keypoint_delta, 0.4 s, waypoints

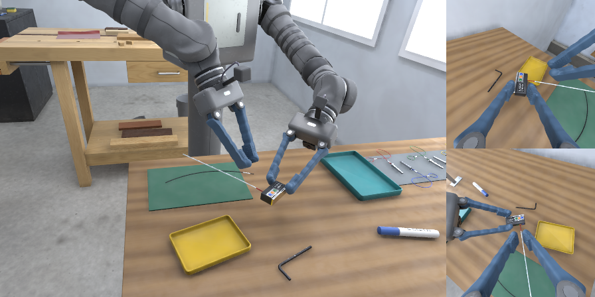R 69 329 512, 46 80 -38, -63 0 -77, 10. L 146 373 501, -52 57 -64, -78 0 63, 28. Camera 476, 3 51 86, 100 -6 0

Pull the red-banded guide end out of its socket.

R503504497500499500500499500 L500480501522499482478499518
